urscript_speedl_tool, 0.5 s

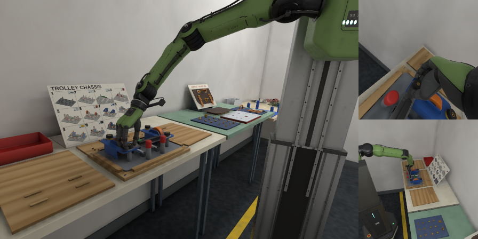R -170 292 689, -2 100 0, -51 -1 -86, 34, tips 15 22 124, 24 71 126, 7 71 125, -10 40 66. Base. Camera 383, 2 26 97, 100 -6 0

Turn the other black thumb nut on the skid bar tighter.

speedl(in_tool([0.000, -0.001, 0.000, -0.02, -0.02, -0.06]), a=5)
rq_move(186)
set_thumb([0.001, 0.007, 0.001])
set_index([0.000, -0.012, 0.000])
set_middle([0.000, -0.009, 0.000])
set_ring([0.000, 0.000, 0.000])
set_base([0.000, 0.000, 0.000])
